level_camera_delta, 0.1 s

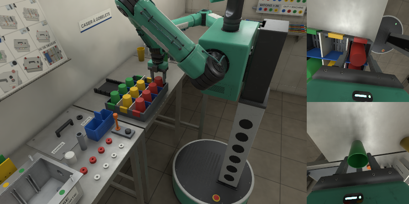R 54 680 1420, 10 98 19, -90 1 43, 58. L 5 678 1084, 1 100 0, 90 -1 -43, 64. Base. Camera 1618, -2 61 79, 100 4 0

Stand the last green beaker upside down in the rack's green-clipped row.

R500496500500500500490 L500497499500500500500 B500500500
